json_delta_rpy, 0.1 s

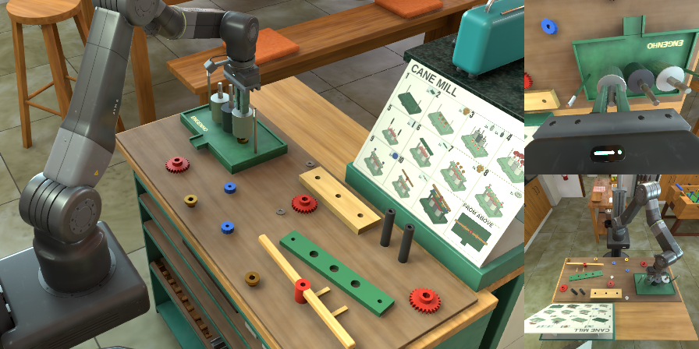R 611 210 146, 0 0 -100, 0 100 0, 14. Base. Camera -90 -961 1019, 43 65 -63, 84 -54 1

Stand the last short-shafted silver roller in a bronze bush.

{"arm": {"position": {"x": 0.1, "y": -0.2, "z": -4.2}, "grip": 0.00}}
